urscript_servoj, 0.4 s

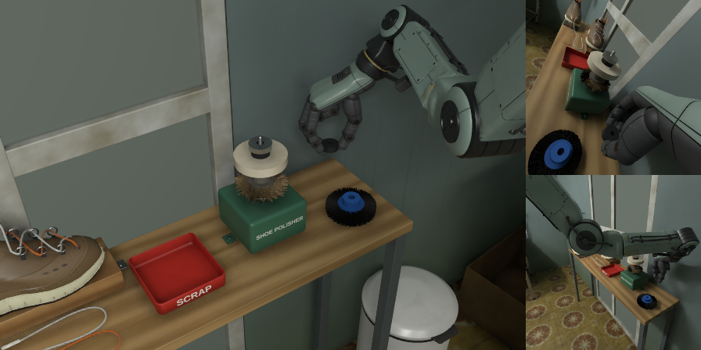R joints 28 29 63 37 -88 -82, 640 -158 132, -1 1 -100, 59 81 0, 27, tips 20 33 148, 31 79 150, 7 79 150, -13 52 67. Torso joints 787. Camera -111 525 827, 65 -45 -61, -58 -82 -2
servoj([0.4921, 0.5067, 1.1059, 0.6433, -1.5281, -1.4299])
rq_move(196)
set_thumb([0.020, 0.033, 0.148])
set_index([0.031, 0.079, 0.150])
set_middle([0.007, 0.079, 0.150])
set_ring([-0.013, 0.052, 0.067])
set_torso([0.787])

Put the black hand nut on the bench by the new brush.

servoj([0.5433, 0.5323, 0.8289, 0.6613, -1.2366, -1.4762])
rq_move(229)
set_thumb([0.021, 0.049, 0.144])
set_index([0.030, 0.072, 0.148])
set_middle([0.007, 0.071, 0.147])
